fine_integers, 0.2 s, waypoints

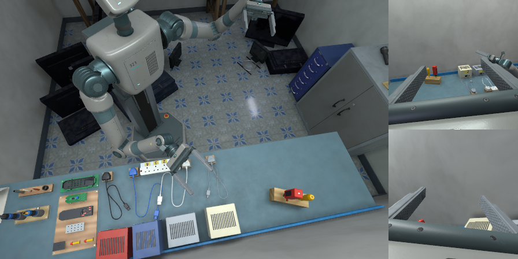R 670 -214 355, 98 -13 14, -3 -83 -56, 128. L 437 488 549, 63 -77 -7, -76 -64 11, 128. Base. Camera 718 -341 1150, -26 33 -91, 75 66 3
66984,-21406,35454,-17367,6670,-20842,12800,43680,48784,54900,17778,-7165,15705,12800,0,0,0

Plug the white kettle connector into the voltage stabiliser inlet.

65352,-27993,26190,-21632,9006,-20809,12800,43676,48779,54894,17774,-7181,15717,12800,-9,-1,3
